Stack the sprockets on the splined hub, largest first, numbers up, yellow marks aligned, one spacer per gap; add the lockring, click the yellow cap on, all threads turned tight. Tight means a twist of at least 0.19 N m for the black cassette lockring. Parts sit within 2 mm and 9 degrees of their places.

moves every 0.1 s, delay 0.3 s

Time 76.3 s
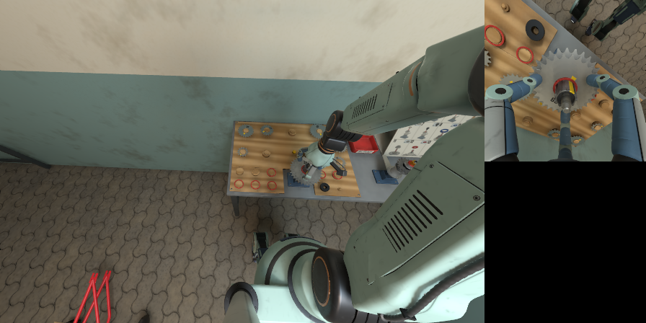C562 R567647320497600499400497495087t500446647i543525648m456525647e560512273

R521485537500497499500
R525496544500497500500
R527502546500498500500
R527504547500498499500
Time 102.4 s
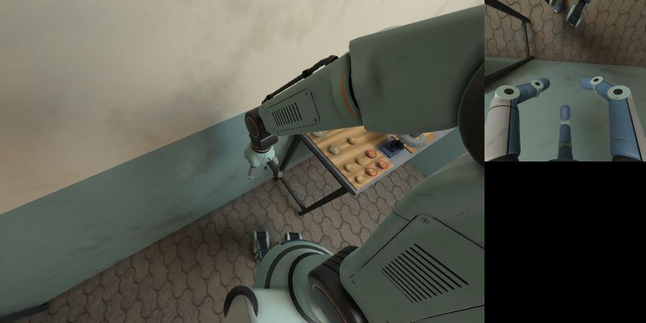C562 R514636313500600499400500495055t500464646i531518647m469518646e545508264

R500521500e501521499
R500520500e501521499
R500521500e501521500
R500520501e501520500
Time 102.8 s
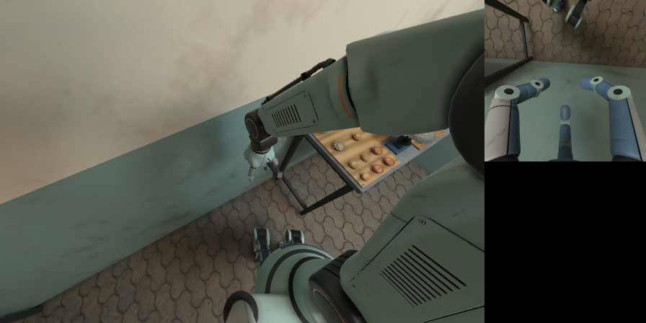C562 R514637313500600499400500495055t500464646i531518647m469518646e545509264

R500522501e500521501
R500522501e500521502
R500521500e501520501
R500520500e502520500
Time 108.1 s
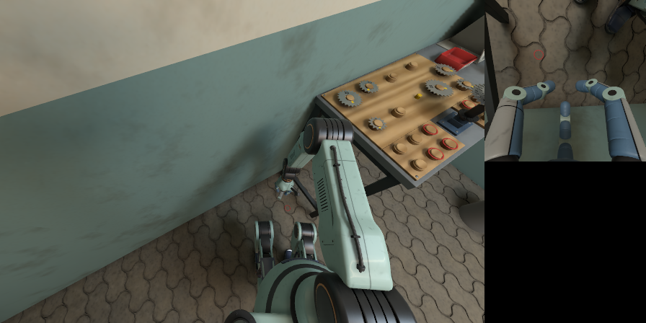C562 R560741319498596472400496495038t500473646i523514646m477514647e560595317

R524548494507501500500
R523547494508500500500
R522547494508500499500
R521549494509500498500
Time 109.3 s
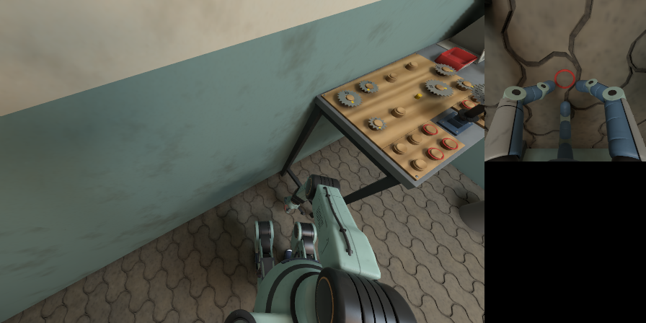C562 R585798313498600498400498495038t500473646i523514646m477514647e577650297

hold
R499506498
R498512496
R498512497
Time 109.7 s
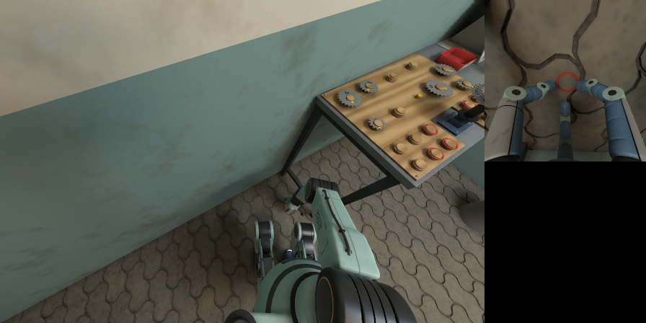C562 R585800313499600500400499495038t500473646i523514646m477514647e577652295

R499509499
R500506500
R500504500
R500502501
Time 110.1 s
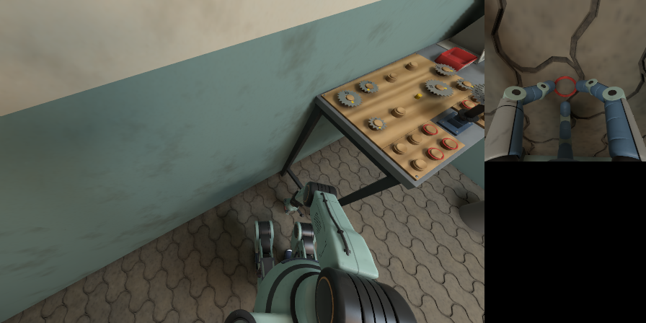C562 R585803312499600500400499494038t500473646i523514646m477514647e576656292

hold
hold
hold
R500501500
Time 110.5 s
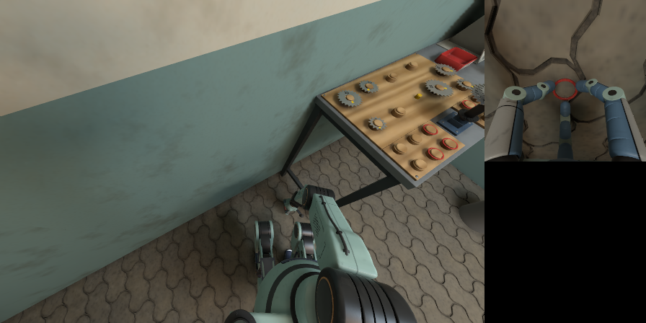C562 R585805312499600500400499495038t500473646i523514646m477514647e575659290

R500502500500501500500
R500502499
hold
R500502499
hold
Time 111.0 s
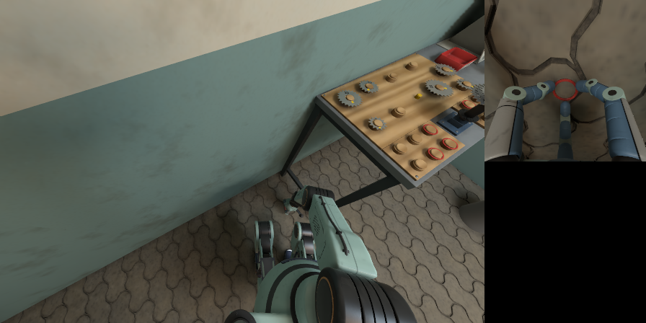C562 R585806312499600500400499495038t500473646i523514646m477514647e575660290

R500500500
hold
hold
R500500499
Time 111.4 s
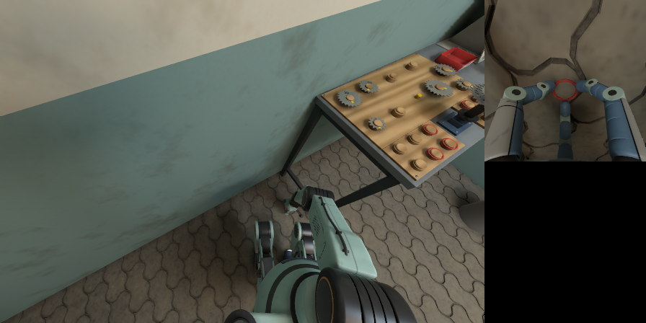C562 R585806312499600500400499495038t500473646i523514646m477514647e575660289

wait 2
Rt500506500i495497500m506496499
R500500500499499500500t500501500i499499500m503498499
Rt500504499i494496498m507496497
Rt500505498i493496497m508496497
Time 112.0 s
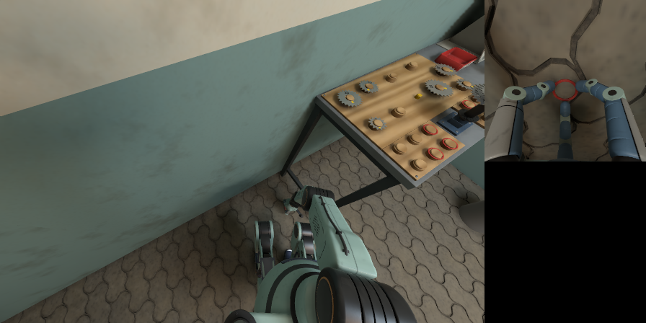C562 R585806312499600500400499495038t500473646i523514646m477514647e575660289

Rt500504499i494497498m506497498
hold
hold
R500497500t500503499
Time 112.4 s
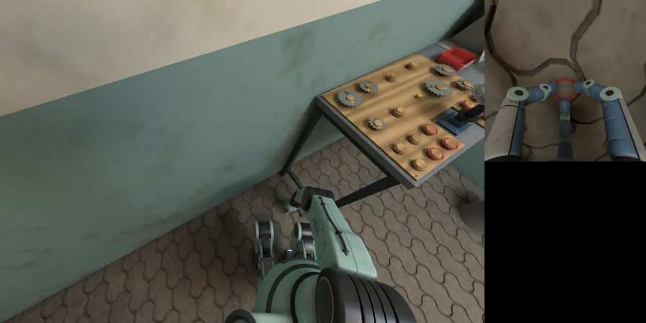C562 R585806312499600499400499495028t500478645i520511646m481511645e575660289

R500493500i495498498m505497498
R500487500
R499478500499500501500
R494465502495500502500m506497498
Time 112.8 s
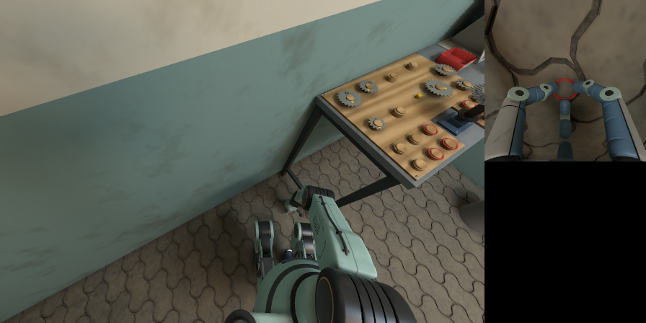C562 R585805312499600499400499495028t500478646i520511646m481511646e575659290

R487453506491500503500i494497498
R482448507488500503500
R479448507488500502500
R478449507489500501500
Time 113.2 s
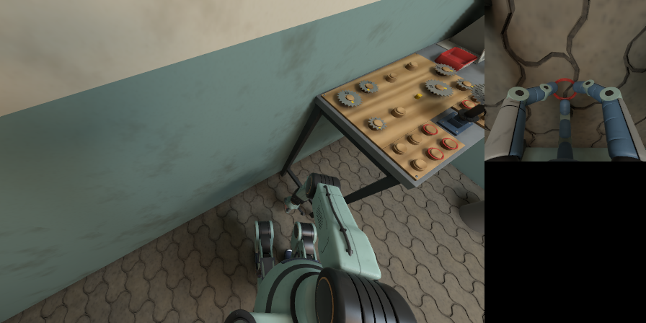C562 R583793313498600495400498495028t500478646i520511646m481510646e577648298

R476449508490499501500
R476449507492499501500
R478448506493500500500
R481447504495500499500
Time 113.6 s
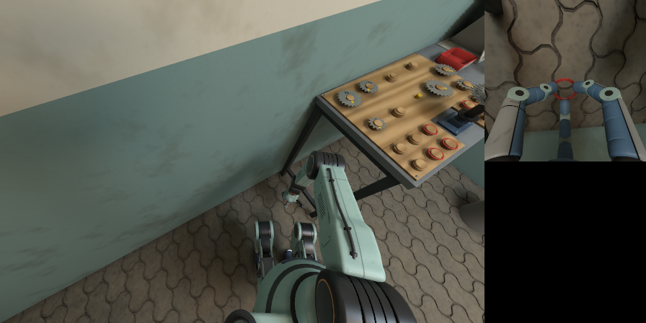C562 R574771315496598480400494495028t500478646i520511646m481510646e572626310

R485446503
R488445501
R490444500499500499500
R491445499500500499500
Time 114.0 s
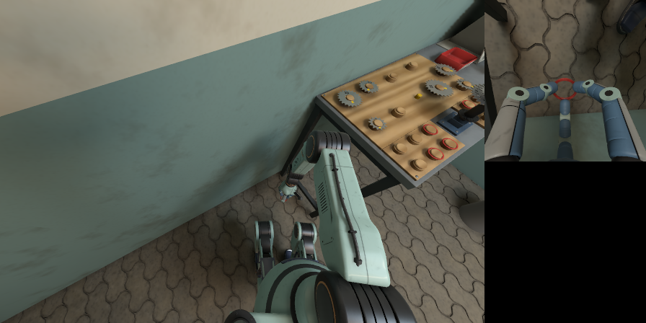C562 R565748317496596474400495495028t500478646i520511646m481510646e565605316

R493445499501500499500
R496444498501500500500
R498444497502500500500
R500444496504500500500
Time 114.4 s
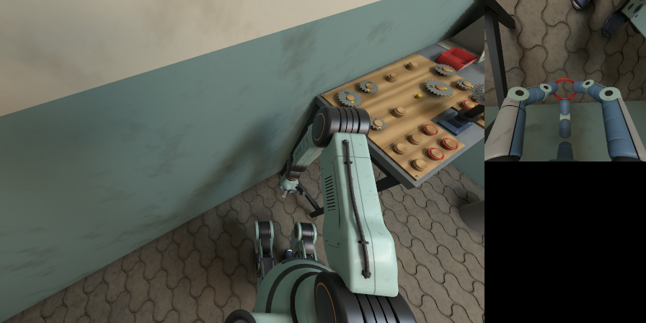C562 R561724317497597475400496495028t500478646i520511646m481510646e561581315

R501444495506500500500
R501444493507500499500
R502444492507500499500
R502445493506500500500
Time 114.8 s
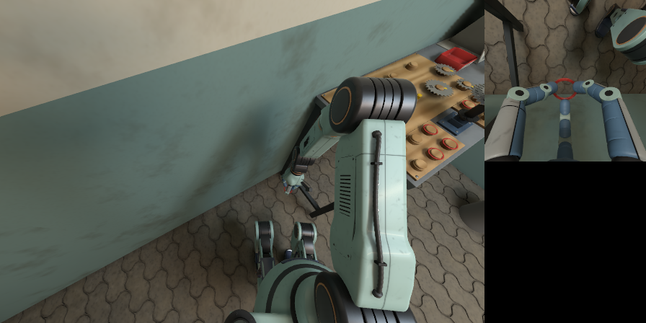C562 R560700316498598481400497495028t500478646i520511646m481510646e560557308

R503445494505500500500
R503444494504500499500
R503444494503500499500
R504445495503500500500
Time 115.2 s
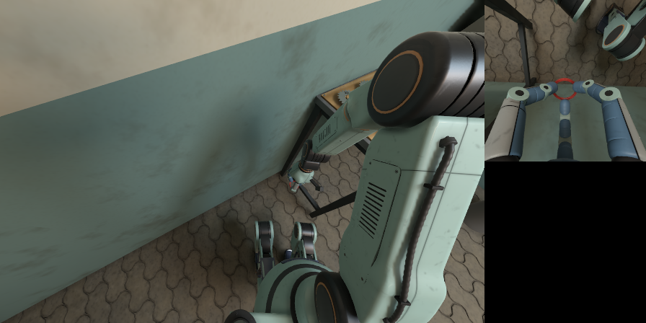C562 R561675313498600491400498495028t500478646i520511646m481510646e559533292

R504445496502500500500
R505445495501500500500
R506446495501500499500
R505454497
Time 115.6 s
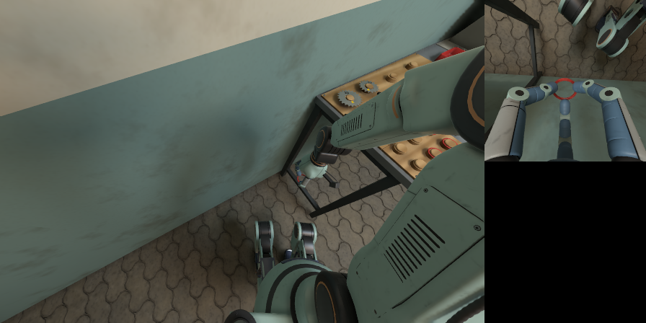C562 R563651311499600498400499495028t500478646i520511646m481510646e557516271

R504463498500500500500
R503474499
R502482500
R501490500
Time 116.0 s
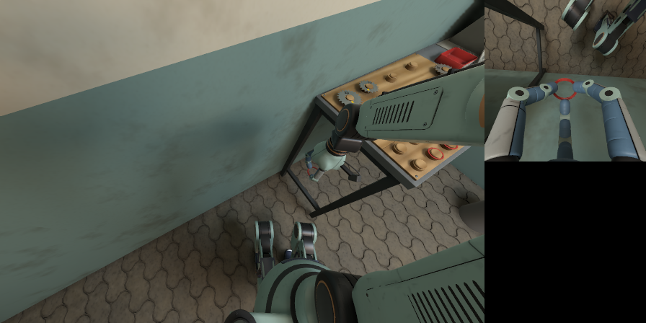C562 R565630309500600500400500495028t500478646i520511646m481510646e555506250

hold
hold
hold
R500499500
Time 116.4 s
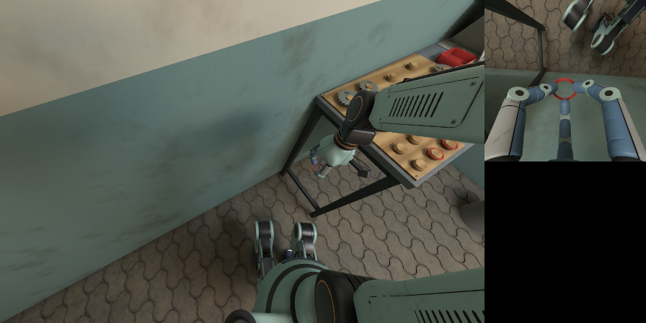C562 R565623309499600500400499495028t500478646i520511646m481510646e554505243

R500497500e500497499
R500493500e500494499
R500488500e500490498
R500482500e500486497
R500478499e500482495
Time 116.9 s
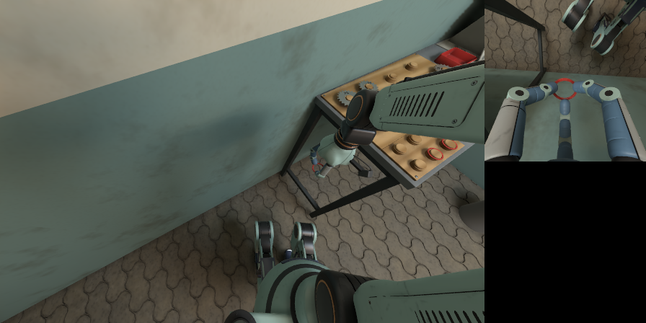C562 R565623309499600499400499495028t500478646i520511646m481510646e554505243

R500474499e500480494
R500474500e500479495
R500477500e501479498
R500478500e501478499
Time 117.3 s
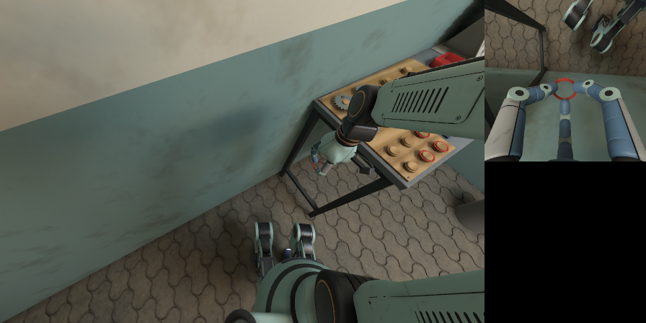C562 R565621310499600499400499495028t500478646i520511646m481510646e554506243

R500479500e501478499
R500480500e501479500
R500482501e501479501
R500481501501500500500e501479500
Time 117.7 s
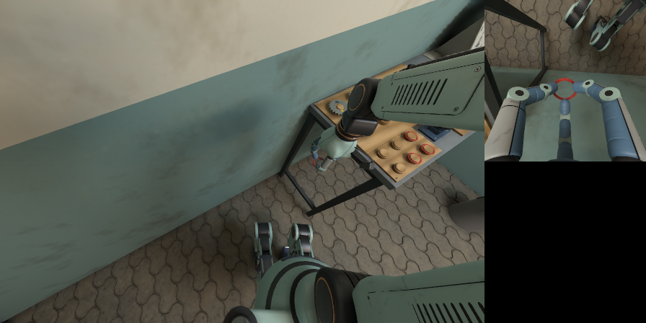C562 R565620313499600499400499495028t500478646i520511646m481510646e554506244

R500480501e501479500
R500479500e501479500
R500480500e501479501
R500479500e501479501
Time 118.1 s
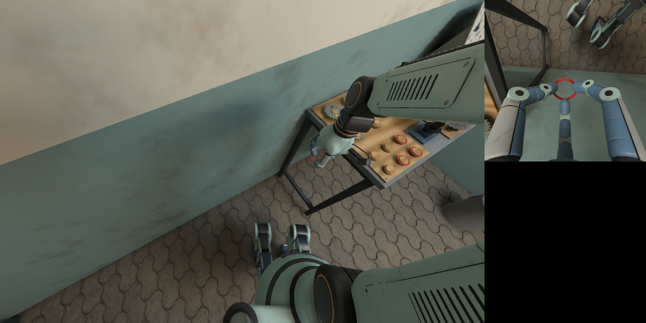C562 R566621316499600500400499495028t500478646i520511646m481510646e555507248

R500480501e501480502
R500480501e501480501
R500481500e501480501
R500480500e500480501
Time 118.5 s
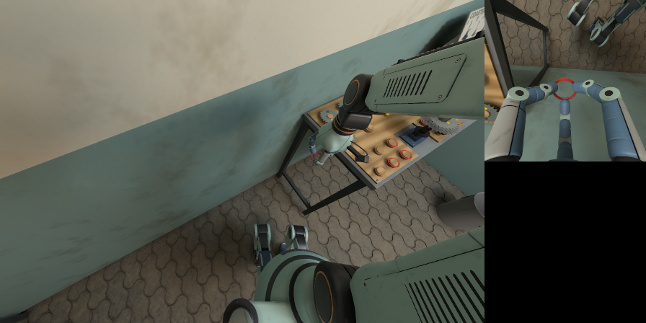C562 R566621319499600500400499495028t500478646i520511646m481510646e555507250

R500480500e500480501
R500478500e500480500
R500479500e500480500
R500478501e500480500
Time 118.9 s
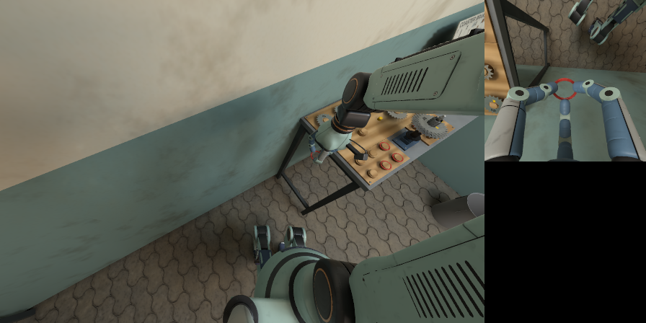C562 R566621321499600500400499495028t500478646i520511646m481510646e555507252

R500479501e500480501
R500479500e500479501
R500479500e500478501
R500479500e500478502
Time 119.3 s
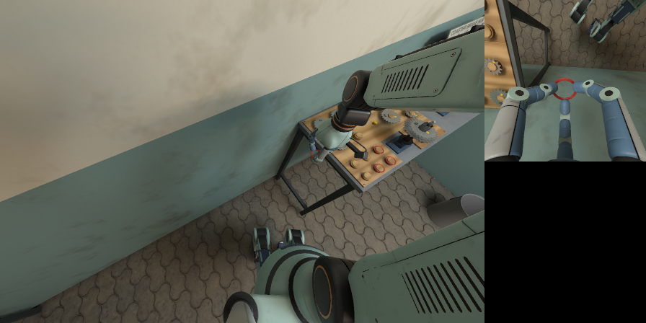C562 R566621322499600500400499495028t500478646i520511646m481510646e556507252

R500482500e501478504
R500486500e501478507
R500491500499500500500e501484506
R500496500e500493503
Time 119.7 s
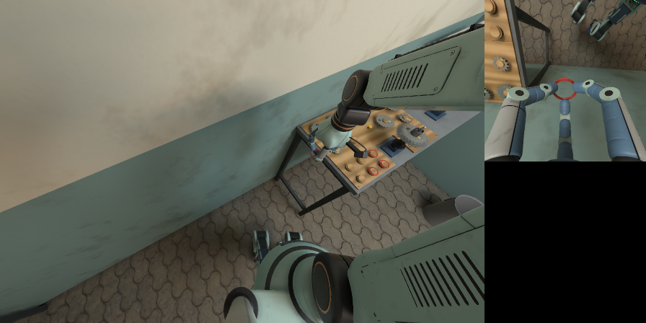C562 R566621322499600500400499495028t500478646i520511646m481510646e556507253

R500499498
hold
hold
hold
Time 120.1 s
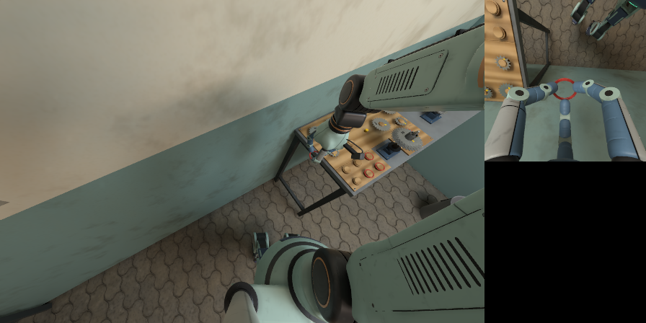C563 R566624322499600499400499495028t500478646i520511646m481510646e556506255

hold
hold
B499497502
B498494505
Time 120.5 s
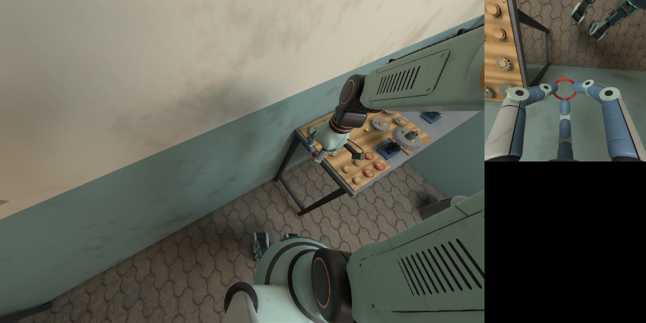C563 R566624322499600499400499495028t500478646i520511646m481510646e556506255

B497490508
B495487510
B494484512
B493481514
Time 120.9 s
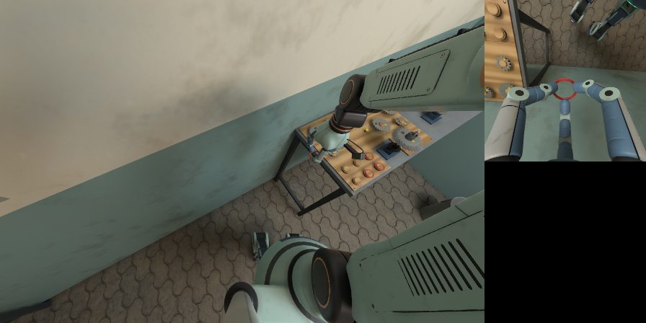C562 R566624322499600499400499495028t500478646i520511646m481510646e556506255

B493478516
B492475518
B491473520
B490471522
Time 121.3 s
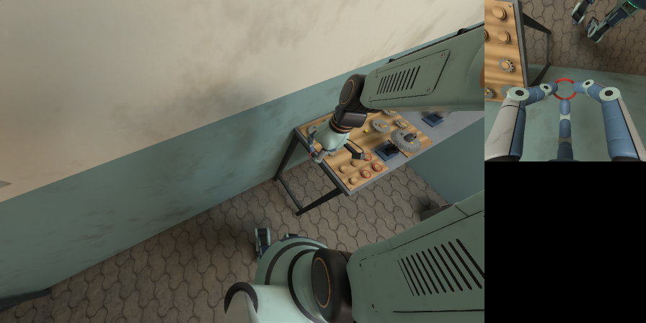C562 R566624322500600499400499495028t500478646i520511646m481510646e555506256

B490469524
B489467526
B488465527
B488463528
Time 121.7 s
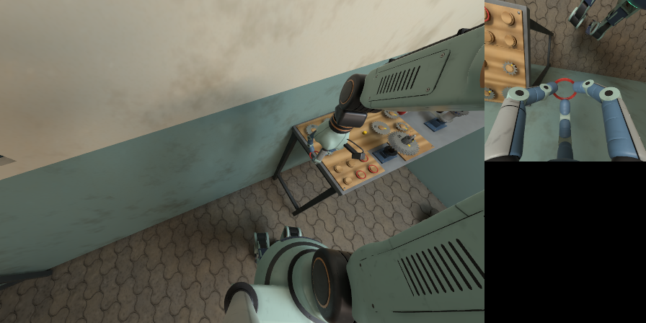C562 R566623322500600499400500495028t500478646i520511646m481510646e555506256

B488461528
B487461529
B487461530
B487460530
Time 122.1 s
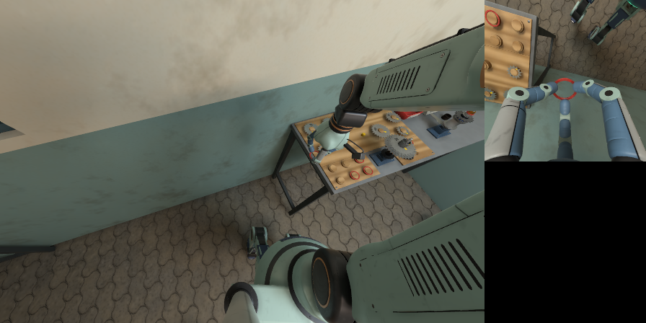C562 R566623322500600499400500495028t500478646i520511646m481510646e554506256

B487460530
B487460530
B487461530
B487461529
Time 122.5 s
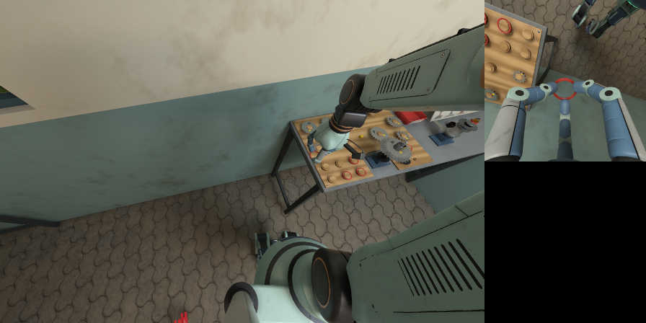C562 R566623322500600499400500495028t500478646i520511646m481510646e554506256

B488463528
B489464527
R500500501 B489466526
B489467525
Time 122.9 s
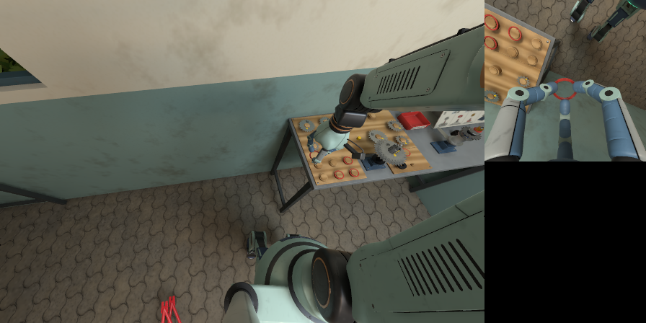C562 R566623322500600499400499495028t500478646i520511646m481510646e554506256

B489469523
B490471522
B491473520
B492476518
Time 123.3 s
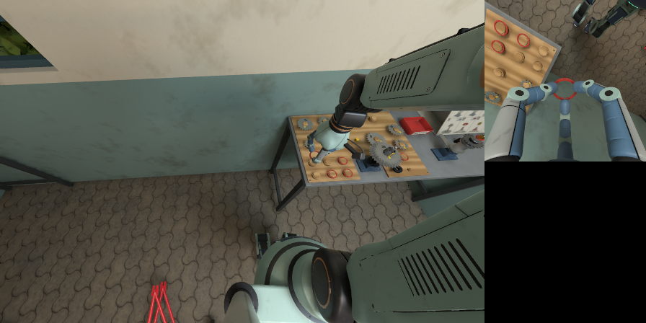C562 R566623322499600499400499495028t500478646i520511646m481510646e554506256

B493479516
B494483514
B495486511
B496488509
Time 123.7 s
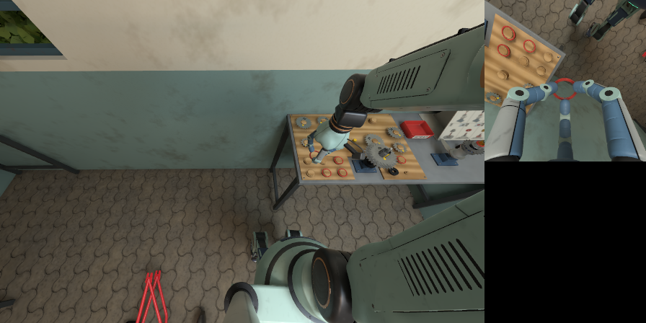C562 R566624322499600499400499495028t500478646i520511646m481510646e555506256

B497491506
B498495504
hold
B500498500
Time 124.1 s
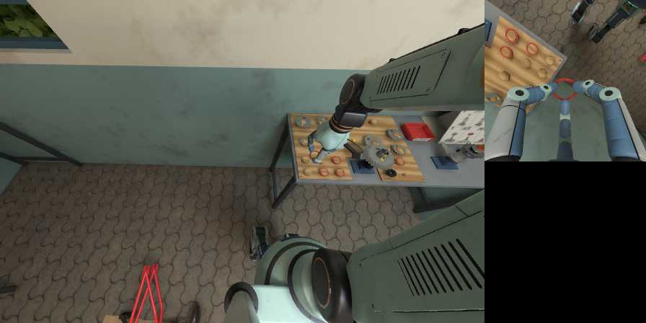C562 R566623322499600499400499495028t500478646i520511646m481510646e555506256

B501495500
B502490500
B503486500
B504483500
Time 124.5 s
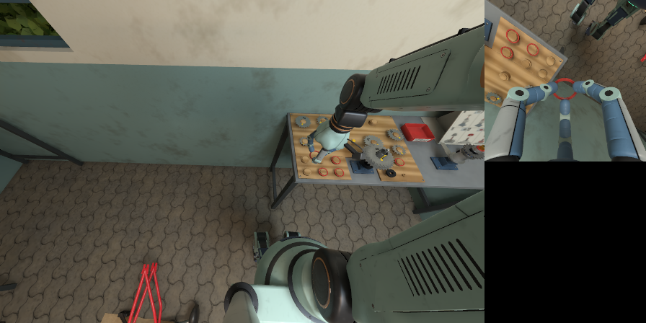C562 R566623322500600499400500495028t500478646i520511646m481510646e556506255

B504480500
B505477500
B506474500
B506471500
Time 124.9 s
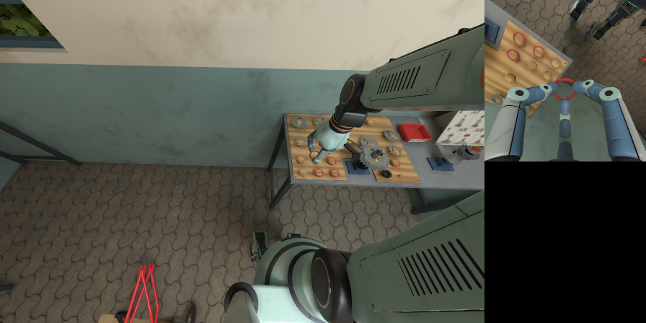C562 R566623322499600499400499495028t500478646i520511646m481510646e555506255

B506468499
B507467499
B508465500
B508463500
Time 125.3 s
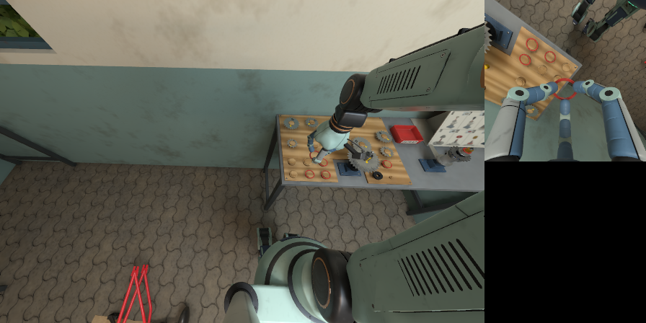C563 R566623322499600499400499495028t500478646i520511646m481510646e554506255

B508462500
B508461500
B508462500
B508462500
